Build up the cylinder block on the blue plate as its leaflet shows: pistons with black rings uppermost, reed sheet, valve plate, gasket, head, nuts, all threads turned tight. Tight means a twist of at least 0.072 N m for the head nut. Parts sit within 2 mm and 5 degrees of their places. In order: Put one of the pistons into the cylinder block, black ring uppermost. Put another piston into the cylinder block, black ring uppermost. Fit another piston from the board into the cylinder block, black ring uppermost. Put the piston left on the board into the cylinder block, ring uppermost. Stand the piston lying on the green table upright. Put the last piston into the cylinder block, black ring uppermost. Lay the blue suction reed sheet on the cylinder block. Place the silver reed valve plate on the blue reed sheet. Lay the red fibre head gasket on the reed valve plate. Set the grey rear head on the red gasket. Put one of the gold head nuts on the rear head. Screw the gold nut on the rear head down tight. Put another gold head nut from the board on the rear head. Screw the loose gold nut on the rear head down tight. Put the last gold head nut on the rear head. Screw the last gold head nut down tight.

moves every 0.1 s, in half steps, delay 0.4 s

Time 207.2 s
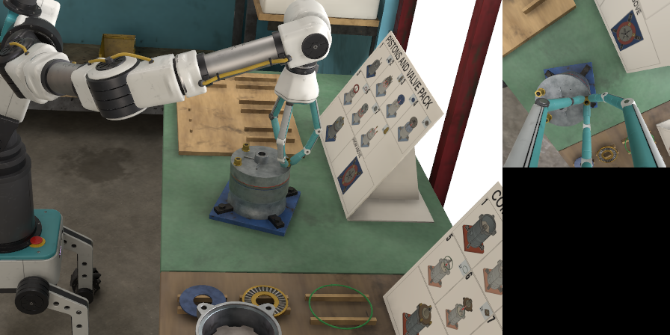C532 R533690569499600500539501408008t500490699i510505699m492506699e450648555

R499498501500664500500
R499498501500664500500
R499498501500664500500
R499498501500664500500
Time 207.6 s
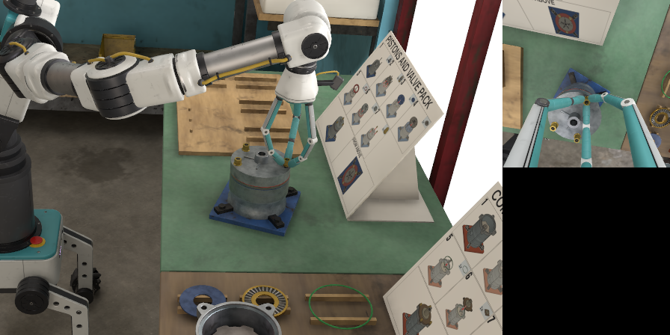C532 R534690569500600501445500417008t500490699i510505699m491505699e450648555

R499498501499664501500e505498507
R499496501499664501500
R499496501500664500500
R499496501500664500500
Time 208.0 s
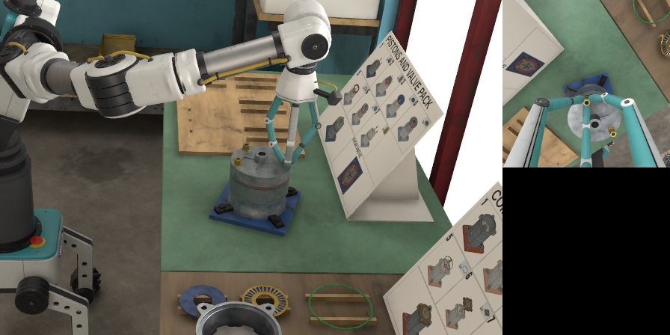C532 R534690569500600501401500490008t500490699i510505699m491505699e450648555

R496496502499664499500
R496496502500664500500e504496504
R496496502500664500500
R496496502500664500500
